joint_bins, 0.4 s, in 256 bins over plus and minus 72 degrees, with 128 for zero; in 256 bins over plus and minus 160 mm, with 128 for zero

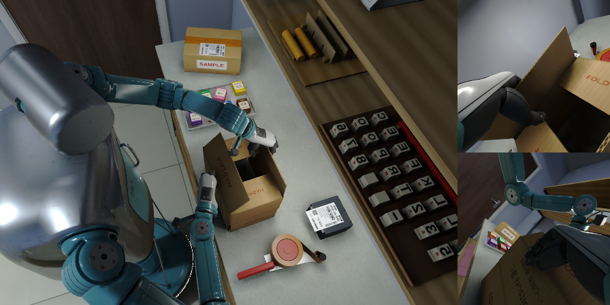R joints 55 49 -96 125 143 18 -90, 344 4 199, 28 58 -77, 34 69 64, 0, tips 15 41 124, 21 51 126, 5 47 124. L joints 56 12 -54 95 24 -88 44, 532 24 235, 2 0 -100, -98 22 -2, 31, tips 15 -23 125, 21 -69 126, 4 -70 125. Torso joints 417. Base. Camera 229 -423 1161, 19 45 -87, 95 -32 4

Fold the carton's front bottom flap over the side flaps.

127 129 126 132 127 132 126 0 128 128 128 128 128 128 128 128 128 128 127 128 126 128 129 127 71 128 128 128 128 128 128 128 128 128 128 128 128 128
